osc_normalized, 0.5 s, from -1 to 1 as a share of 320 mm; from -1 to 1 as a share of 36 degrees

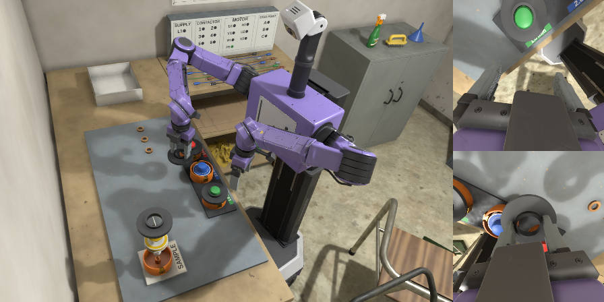R 440 -167 139, 1 -1 -100, 44 -90 1, 50. L 348 82 174, 1 -1 -100, -89 -45 0, 94. Base. Camera 957 672 1078, -49 -54 -68, -79 60 9

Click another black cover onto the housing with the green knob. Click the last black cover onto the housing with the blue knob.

[-0.142, 0.134, -0.070, 0.000, 0.000, 0.000, 0.14, -0.065, 0.064, 0.010, 0.006, -0.002, 0.001, -0.99, 0.000, 0.000, 0.000]
